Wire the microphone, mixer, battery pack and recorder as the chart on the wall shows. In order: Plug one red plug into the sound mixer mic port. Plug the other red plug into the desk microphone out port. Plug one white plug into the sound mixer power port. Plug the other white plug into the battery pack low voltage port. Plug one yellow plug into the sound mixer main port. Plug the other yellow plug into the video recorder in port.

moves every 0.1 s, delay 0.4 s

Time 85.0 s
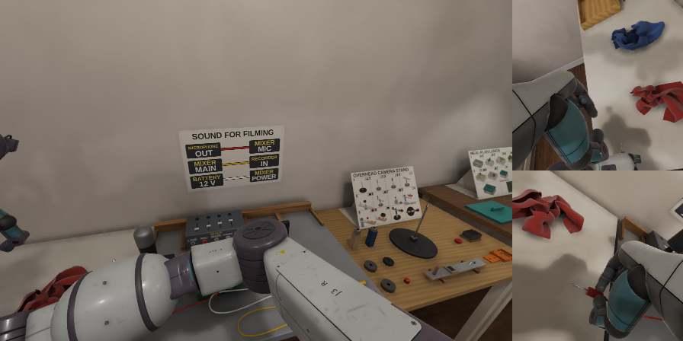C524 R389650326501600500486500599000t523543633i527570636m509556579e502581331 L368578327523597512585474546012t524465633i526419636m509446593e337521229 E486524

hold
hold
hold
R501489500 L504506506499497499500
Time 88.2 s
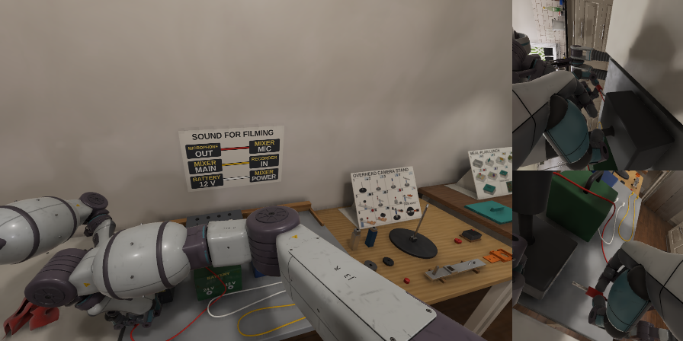C524 R421648336484599496597516517000t524542633i527570636m509556579e512575338 L405634372578560517479500598012t524465633i526419636m509446593e367563288 E486524

L499505499
hold
Li500499500
hold
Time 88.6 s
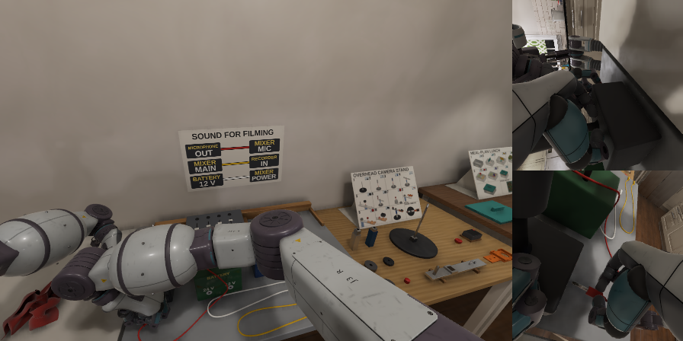C524 R422655340483598496598517510000t524542633i527570636m509556579e512577337 L407642373580557519476500597012t524465633i526419635m509446593e369567288 E486524

hold
R499500501 L499504499
hold
R498500501 Li500499501
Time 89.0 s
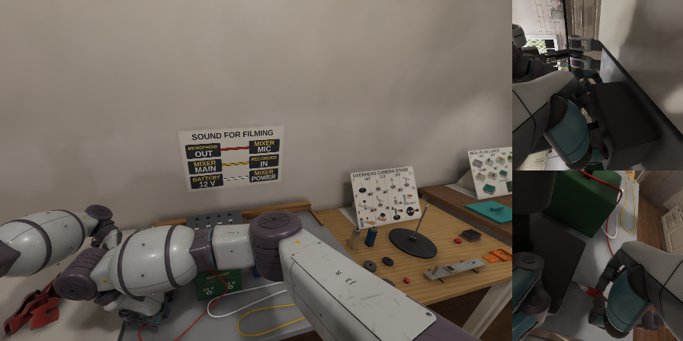C524 R422656340483598496598518510000t524542633i527570636m509556579e512578337 L407642373580557519476500597012t524465633i526419635m509446593e369568289 E486524

Lt501500500
R499500501
R500500501
R500500501501499500500 L499505499
R501500500504497500500 L499506499i500499502
